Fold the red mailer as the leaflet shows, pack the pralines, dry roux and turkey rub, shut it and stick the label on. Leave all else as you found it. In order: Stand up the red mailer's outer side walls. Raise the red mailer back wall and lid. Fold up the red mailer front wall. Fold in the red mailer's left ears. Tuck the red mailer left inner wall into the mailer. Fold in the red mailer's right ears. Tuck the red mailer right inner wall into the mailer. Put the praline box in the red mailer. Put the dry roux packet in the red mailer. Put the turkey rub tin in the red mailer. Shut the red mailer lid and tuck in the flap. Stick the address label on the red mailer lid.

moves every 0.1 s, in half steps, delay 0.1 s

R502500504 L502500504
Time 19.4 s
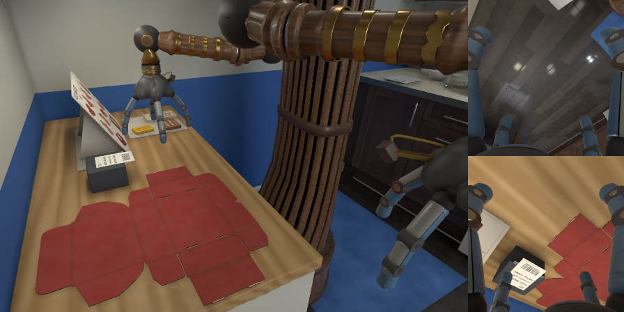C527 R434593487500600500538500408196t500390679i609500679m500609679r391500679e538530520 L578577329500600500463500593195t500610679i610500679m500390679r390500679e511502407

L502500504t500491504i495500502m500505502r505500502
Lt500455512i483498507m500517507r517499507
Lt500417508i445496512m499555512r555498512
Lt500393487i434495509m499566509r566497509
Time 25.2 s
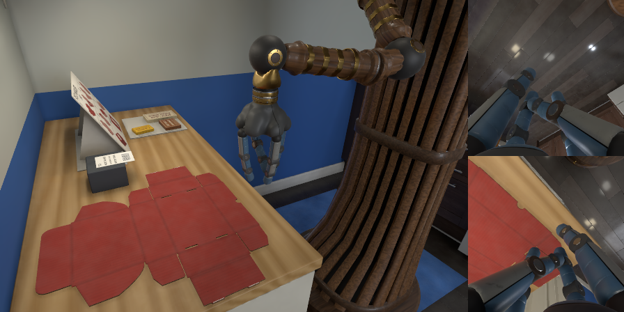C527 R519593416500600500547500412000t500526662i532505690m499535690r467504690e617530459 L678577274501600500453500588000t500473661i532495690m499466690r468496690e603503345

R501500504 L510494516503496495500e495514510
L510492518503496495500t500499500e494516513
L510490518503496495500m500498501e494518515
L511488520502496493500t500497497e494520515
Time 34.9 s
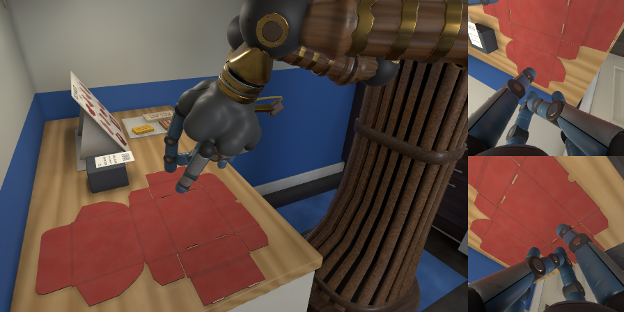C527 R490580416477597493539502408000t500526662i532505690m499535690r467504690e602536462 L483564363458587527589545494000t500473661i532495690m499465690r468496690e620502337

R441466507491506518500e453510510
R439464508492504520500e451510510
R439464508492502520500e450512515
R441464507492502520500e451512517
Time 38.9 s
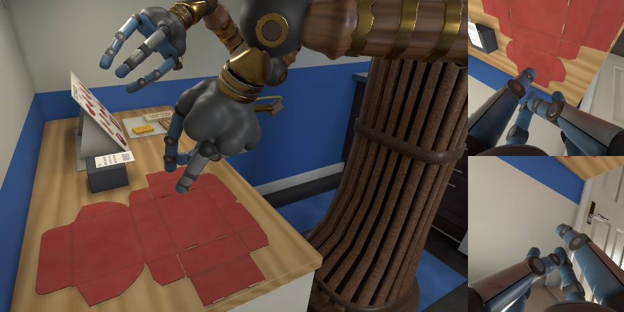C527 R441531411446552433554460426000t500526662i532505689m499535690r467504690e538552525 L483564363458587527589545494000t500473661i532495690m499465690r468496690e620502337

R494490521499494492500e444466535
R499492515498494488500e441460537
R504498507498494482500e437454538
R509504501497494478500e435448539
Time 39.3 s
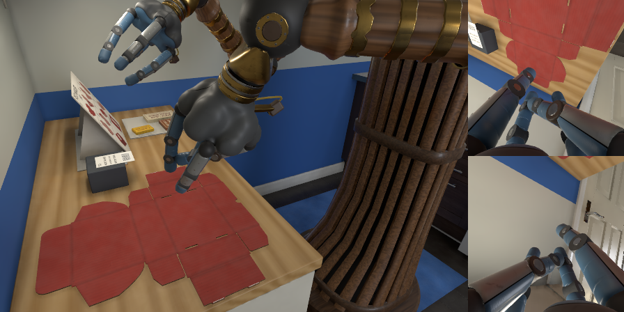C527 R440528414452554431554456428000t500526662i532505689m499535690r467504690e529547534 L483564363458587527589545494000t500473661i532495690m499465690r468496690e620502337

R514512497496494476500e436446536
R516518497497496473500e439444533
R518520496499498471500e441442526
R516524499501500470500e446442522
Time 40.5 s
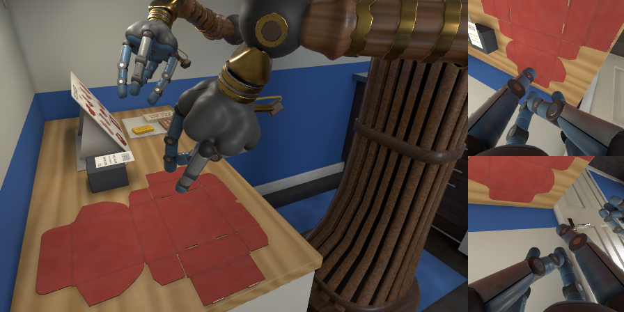C527 R446545418484573434513435425000t500526662i532505689m499535690r467504690e503519558 L483564363458587527589545494000t500473661i532495690m499465690r468496690e620502337

R496532537508514478500e475456506
R496530537508514478500e477456506
R494528538506514479500e478458503
R492526539506514481500e480460503
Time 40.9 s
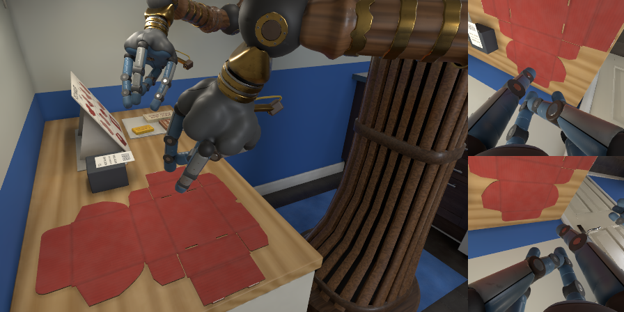C527 R445552426490579439494438422000t500526662i532505689m499535690r467504690e499510564 L483564363458587527589545494000t500473661i532495690m499465690r468496690e620502337

R492524539507514483500e483464499
R492522539508516485500e484468497
R494520538506514485500e486472496
R493518536506512487500e487474494
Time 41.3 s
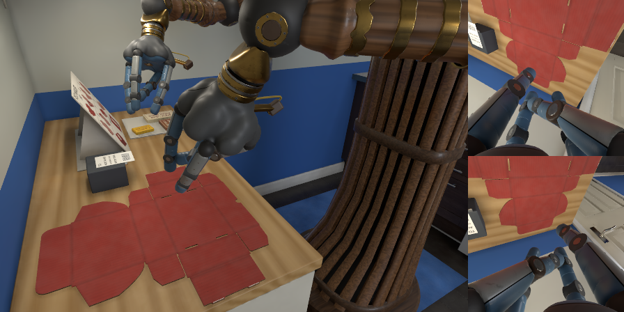C527 R442557434494582444477444421000t500526662i532505689m499535690r467504690e497503569 L483564363458587527589545494000t500473661i532495690m499465690r468496690e620502337

R492516534506512487500e487474492
R494516532504512488500e488480489
R494512527504510492500e490484489
R498510524504510492500e489484487
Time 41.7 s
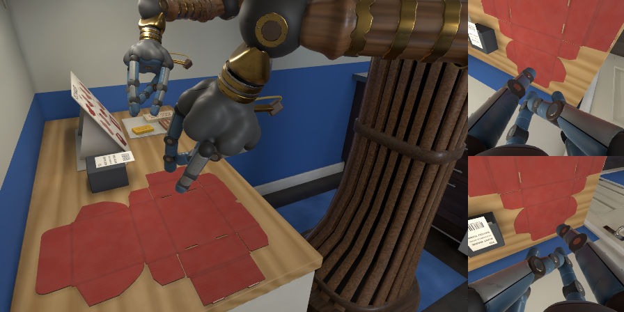C527 R440561442497585447464450422000t500526662i532505689m499535690r467504690e496498572 L483564363458587527589545494000t500473661i532495690m499465690r468496690e620502337

R497508522504508492500e489484485
R496508518503506495500e490488482
R496506514503506497500e492492482
R499504511501504497500e493498479
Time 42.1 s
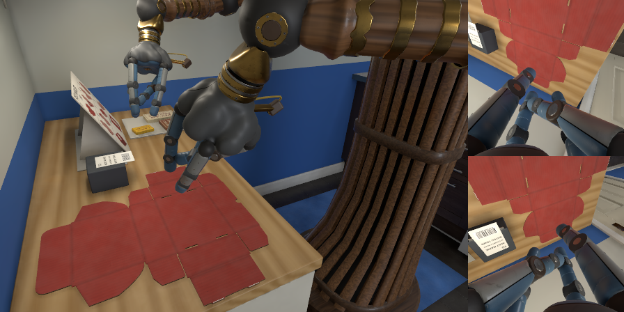C527 R439563446498586449457453423000t500526662i532505689m499535690r467504690e495494574 L483564363458587527589545494000t500473661i532495690m499465690r468496690e620502337

R503502508e493498479
hold
hold
hold
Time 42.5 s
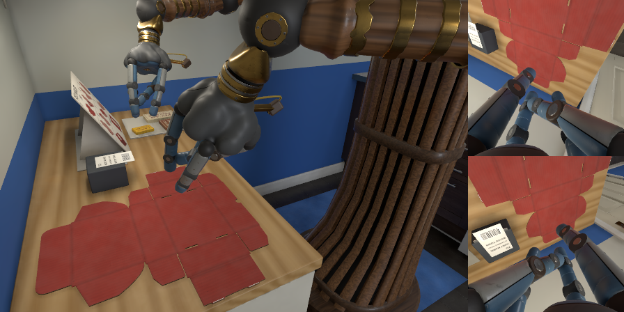C527 R439564448498586450455454423000t500526662i532505689m499535690r467504690e495493575 L483564363458587527589545494000t500473661i532495690m499465690r468496690e620502337

hold
hold
R507500502
hold
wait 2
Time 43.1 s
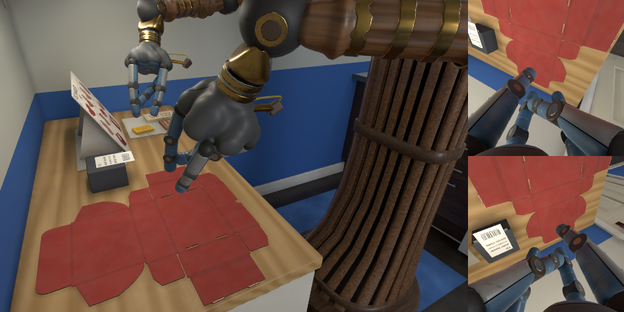C527 R439564448498586450455454423000t500526662i532505689m499535690r467504690e495494575 L483564363458587527589545494000t500473661i532495690m499465690r468496690e620502337

R503502501 L503502501
R503510501e492510475 L503510501e479508507
R503522501e492522475 L504522501e479520507
R504534501e494536475 L504534501e479532507
R503542501e494544475 L503542501e477538508
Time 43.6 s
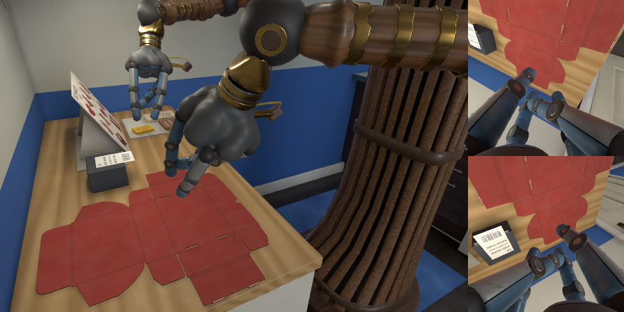C527 R439567448498586450455454423000t500526662i532505689m499535690r467504690e495496575 L483567363458587527589545494000t500473661i532495690m499465690r468496690e620504337

R503550501e494548475 L503550501e478544510
R503548501e494548475 L503548501e478544510
R504542501t500501499m500497499e494544475 L503542501e479540507
R504540501e494542475 L503540501e479538507
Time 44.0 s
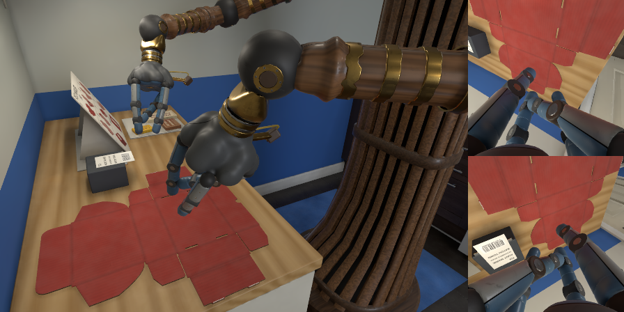C527 R439578448498586450455454423000t500526662i532505689m499535690r467504690e495505575 L483577363458587527589545494000t500473661i532495690m499465690r468496690e620514338

R504536501e492540475 L504538501e479538507
R503538501m500498500e492540475 L504538501e479538507
R503536501e492540477 L502536499e479536505
R503540501e494544477 L503540501e479538507
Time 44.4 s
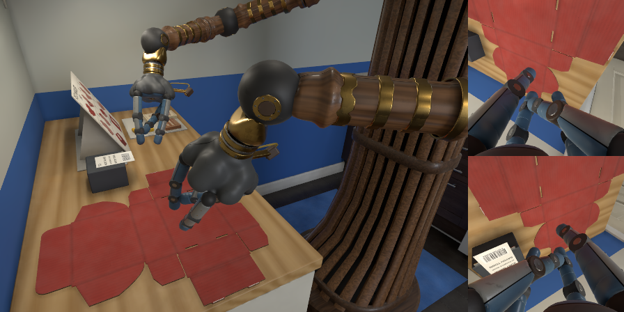C527 R439586448498586450455454423000t500526662i532505689m499535690r467504690e495514575 L483586363458587527589545494000t500473661i532495690m499465690r468496690e620522338

R503538501e494540477 L503538501e479538507
R504538499e492540475 L503538501e479536507
R504538499e492540477 L503540501e479538505
R503542501e492544477 L503544501e479542507
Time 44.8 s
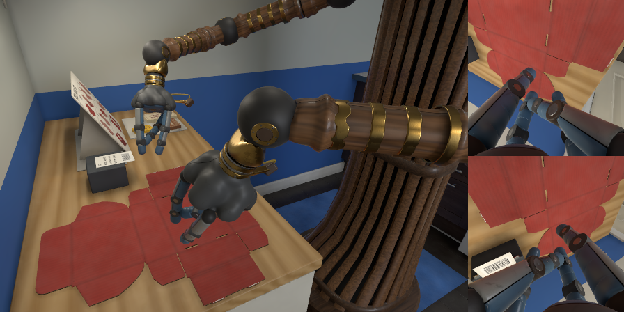C527 R439595448498586450455454423000t500526662i532505689m499535690r467504690e495523575 L483595363458587527589545494000t500473661i532495690m499465690r468496690e620531338

R503538501e493544479 L503540501e481540506
R503530501e493538479 L503530501e480534504
R503518501e491524480 L504516499e480522504
Re493510479 L504506499
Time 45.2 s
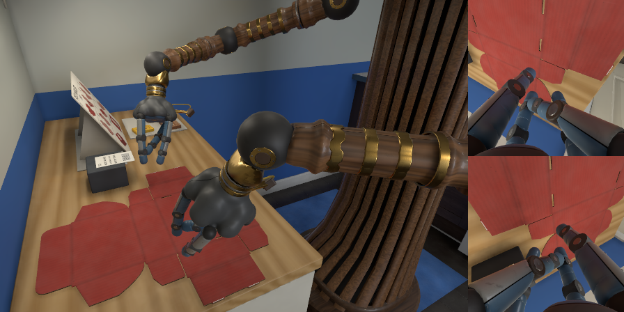C527 R439602448498586450455454423000t500526662i532505689m499535690r467504690e495531575 L483602363458587527589545494000t500473661i532495690m499465690r468496690e619540337

hold
hold
Rm500497499
Rt500501499
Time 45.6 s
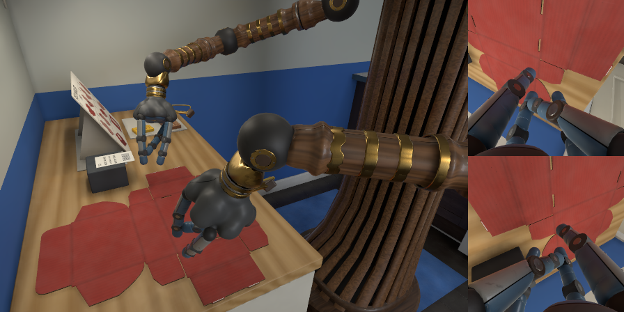C527 R439602448498586450455454423000t500526662i532505689m499535690r467504690e495532575 L483602363458587527589545494000t500473661i532495690m499465690r468496690e620541337

E495500
E474498
Rt500502499 E443495
E410493
E387491
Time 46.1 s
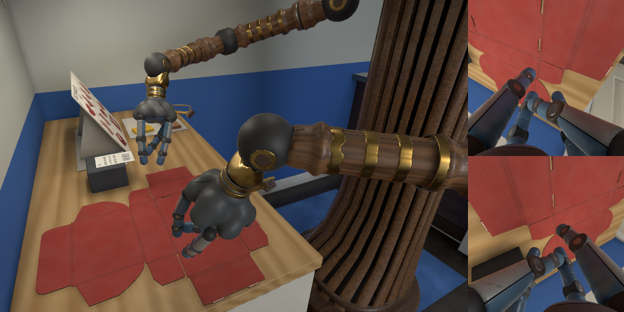C527 R439602448498586450455454423000t500526662i532505689m499534690r467504690e495532575 L483602363458587527589545494000t500473661i532495690m499465690r468496690e619541337

Rt500503497 E379491
Rt500502498 E389491
Rt500502498m500498500 E415493
Rt500502497
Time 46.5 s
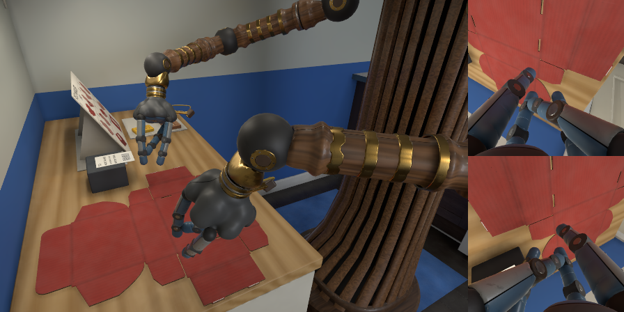C527 R439602448498586450455454423000t500527661i532505689m499535690r467504690e495532575 L483602363458587527589545494000t500473661i532495690m499465690r468496690e619541337

hold
Rt500501499m500496499
Rt500503497
hold
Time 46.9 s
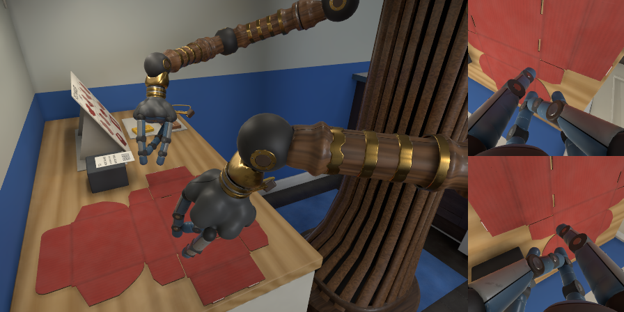C527 R439602448498586450455454423000t500526661i532505689m499536690r467504690e495532575 L483602363458587527589545494000t500473661i532495690m499465690r468496690e619541337

Rt500505496
Rt500505495
R500514500t500504496 L499514502
R496552495t500500499m500497499 L493552501499500502500
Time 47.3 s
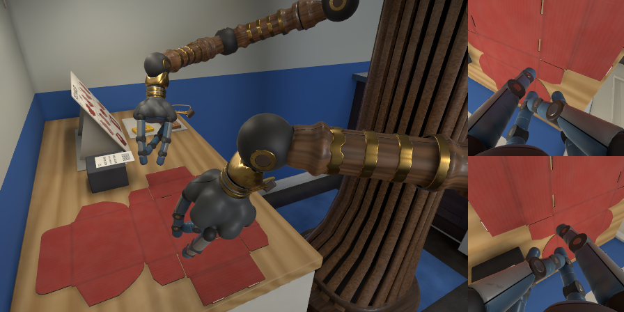C527 R439603448498586450455454423000t500528660i532505689m499536690r467504690e495532575 L483603363458587527589545494000t500473661i532495690m499465690r468496690e619541337

R491584491501502498500t500498501 L488584501e464534529
R494582495m500498499 L491582500e467530528
R499560497t500502499 L496560498e473522522
R504538502501500503500m500499500 L504540502
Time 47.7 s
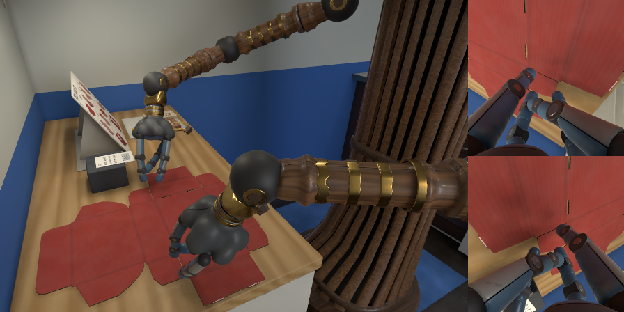C527 R437618447499587450454455424000t500526661i532505689m499534689r467504690e496539570 L481618362458586527589545494000t500473661i532495690m499465690r468496690e617547341

R510524503m500498500 L508524506
R521512502m500498500 L514512516
R533510502r499496501 L523510526r499503500
R538508509r499494501e502504501 L530508525r499506500
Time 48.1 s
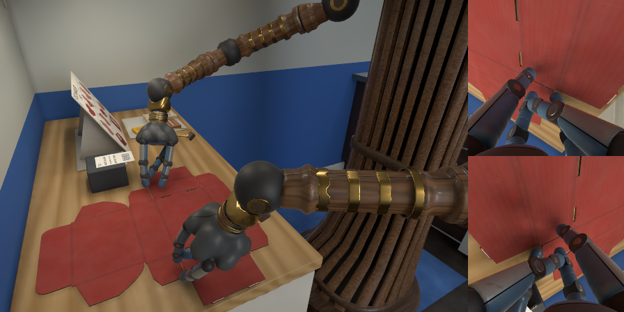C527 R439622447497587450454454424000t500527661i532505689m499535690r469510689e498542570 L482622365457586526588546493000t500473661i532495690m499465690r469491689e618550342

R543506516r499493501e504502509 L539506525r499506501
R550506522r498492501e508506515 L547506527r499507501
R555506524r497492501e510510519 L553506528r499508501
R561506530r497491501e514510525 L560506532r499509500
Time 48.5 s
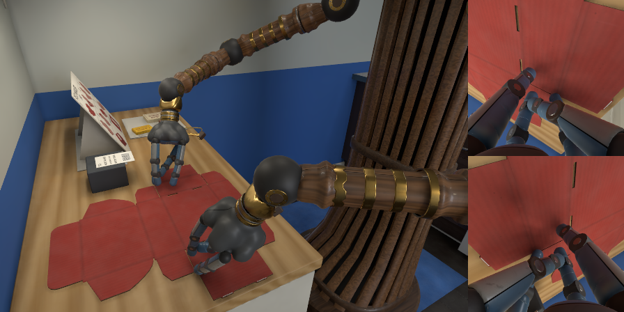C527 R448622450496587450455454424000t500527661i532505689m499535690r467512690e500543577 L490622369456586526588547493000t500473661i532495690m499465690r468490690e626552341

R568506534r497490501e518510530 L567506535r498510500
R572506536r498489501e520510531 L571506537r499511500
R572506536r498488500e522510532 L571506537r499512501
R573506536r499487500e523510530 L573508538r500512500
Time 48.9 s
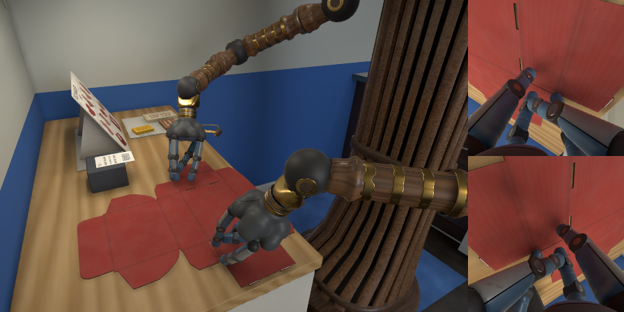C527 R462622458496586450455454424000t500527661i532505689m499535690r466511690e506545588 L504622377456586526588547493000t500473661i532495690m499465690r468493689e638556341

R573506536r500486500e524508531 L573508538r499512501
R570508535r501485500e522508527 L571508537r499513500
R565508532r501485500 L565508532
R555508529 L556510527r498513500
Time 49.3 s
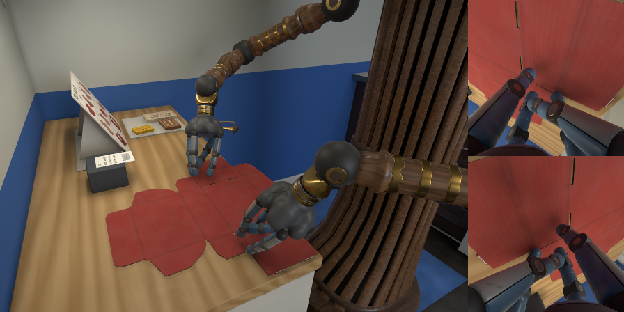C527 R476622465496586450455453424000t500527661i532505689m499535690r468506689e513546598 L519622384456586526588547493000t500473661i532495690m499465690r469495689e651559342

R547508522r499486500 L544510523
R538510518r498487500 L537510520e505498498
R531510514 L530510516r497512501
L518510509r497513501
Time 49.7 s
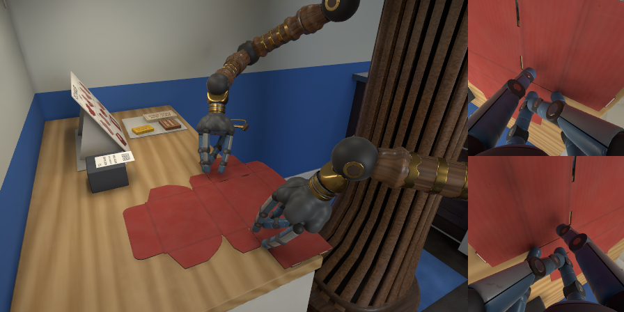C527 R484622469496586450455454424000t500527661i532505689m499535690r470504689e519548604 L527622389456586526588547493000t500473661i532495690m499465690r469495689e660560343

R509508505r498487500 Lr496513501
hold
hold
R496496503r496487501 L502506496
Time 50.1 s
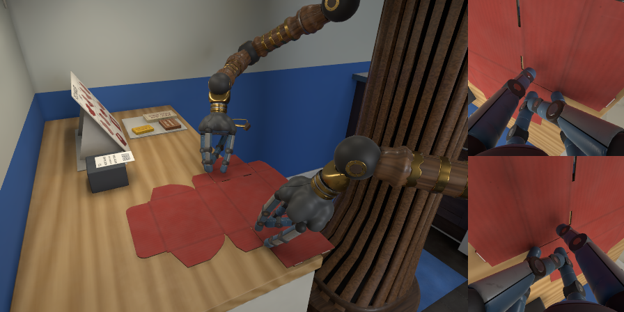C527 R486622470496586450455454424000t500527661i532505689m499535690r471503688e519548605 L528622389456586526588547493000t500473661i532495690m499465690r469495689e661560343

R488480501 L496498486r496514501
R490456502r495492501 L491486479r495513501
R501440498500498500500r499505501e472462492 L491474475r494508501
R521460482495490504500r501511500 L490466472r497499500
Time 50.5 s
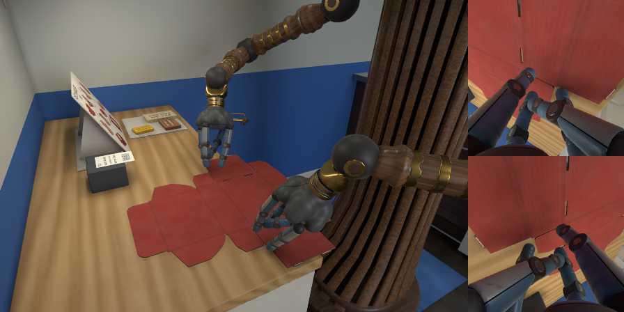C527 R484615470498587450454455423000t500527661i532505689m499535690r467491689e518545605 L526619386457586526589546493000t500473661i532495690m499465690r466508690e659558342

R541492465494482508500r502511500 L488466471r500490500
R562508447493480510500 L487478473502502501500r501489499
R577510432492480511500 L484488475502504505500r502492499
R583512428492480511500 L483498477502508510500r502497499
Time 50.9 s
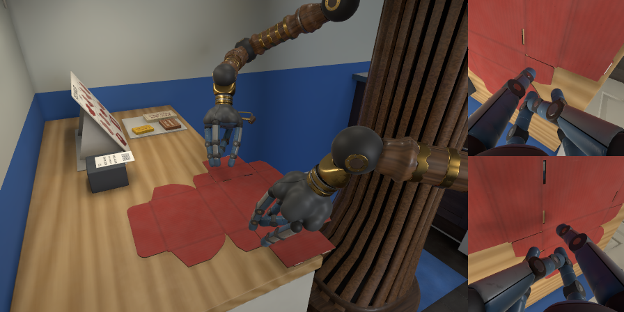C527 R494612461499584446467449421000t500527661i532505689m499535690r468503690e516545603 L523613380457586528588546493000t500473661i532495690m499465690r475498689e657554339

R584512427492480511500e481532442 L484504475504512514500r491499502
R584508427492480511500 L483510477506514514500
R584508427492480511500 L483512477506514514500
R581508427492480511500 L480512478503514515500
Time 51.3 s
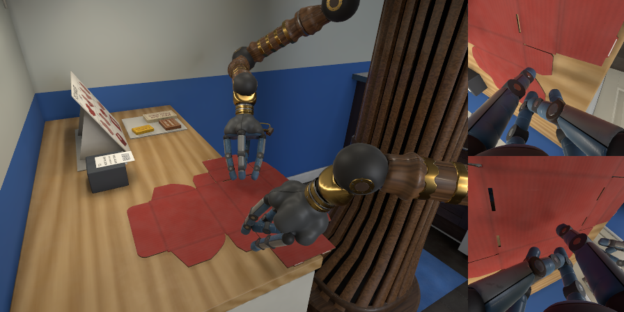C527 R512614444500581441485442420000t500527661i532505689m499535690r468503690e513553592 L518614375452581535583555486000t500473661i532495690m499465690r474497689e657555340

R578510433492480511500 L478512477505514516500r501500499
R559514452493482510500 L476514476505514516500e473514508
R536520471494484508500 L475514475505514516500r502500499e468514510
R515536488495490504500 L473512474504516518500r489500502e462518512
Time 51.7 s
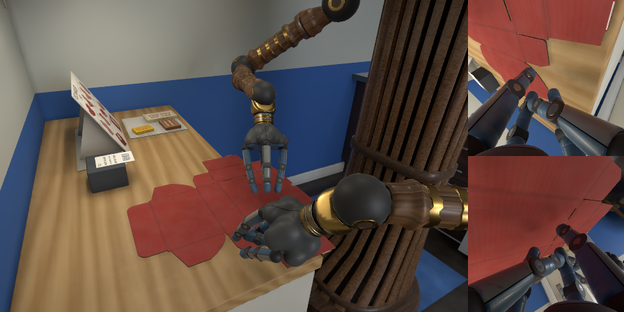C527 R526616431503578437501437422000t500527661i532505689m499535690r468503690e512560580 L512616370448573543574564480000t500473661i532495690m499465690r480497687e656558342

R505548498496496503500 L470512475506516519500e454520514
R503540504496500503500 L469514473507516517500e445518514
R504524505497500505500 L466514471505516516500e436514514
R504518505495500513500 L464514470505514516500e430510513
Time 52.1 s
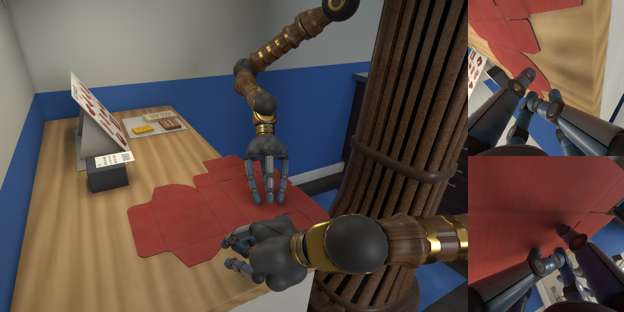C527 R527623430503576435505435424000t500527661i531507689m499535690r468506690e515564579 L505618364445564554562574474000t500473661i532495690m499465690r476497688e649562345

R505516503492500520500r500496500 L465514472505514516500
R507514504490502524500i502494501r500495500 L471512478504516518500
R507514504489502526500r500495500 L478510482505514516500
R505512503489502526500i503493501r501494500 L488506489504510514500
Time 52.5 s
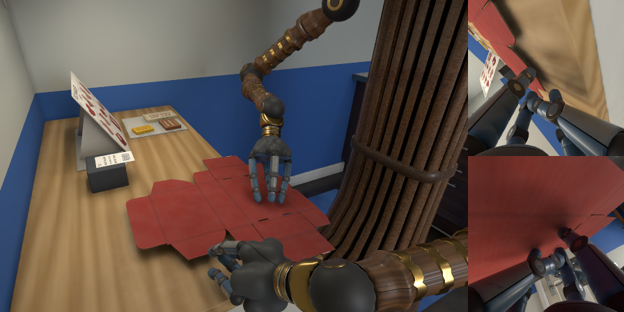C527 R528624431492570429515431430000t500527661i530511689m499535690r467507690e522569584 L498621358445554563548583471000t500473661i532495690m499465690r476497688e637565348

R505512503490502524500i504492501r501494500 L495502497502508510500
R504512502492502520500i504491501r501493500 L496500507502506505500
R501512503496502516500i505490502 L492500519
Ri505489502 L478502547502502501500e466500509
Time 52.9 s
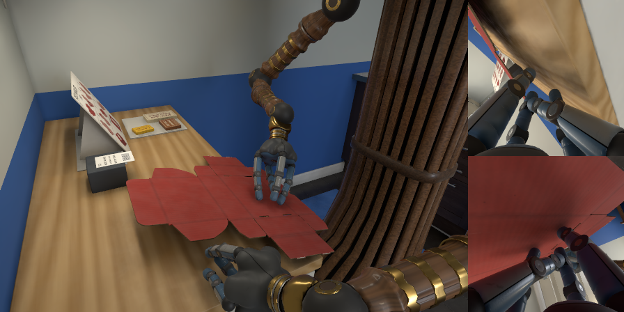C527 R529624431482562424526428436000t500527661i530510688m499535690r467505690e532575588 L496621358446549568541586470000t500473661i532495690m499465690r476497688e631566350

Ri506489502r502494500 L464502572503504504500e456504515
R497512501502502501500i506488501 L460500581506506506500e449508523
Ri507487501r502494499 L464496572511506508500e448512527
Ri506487501r499494500 L475486561518508514500m501502500e447514531
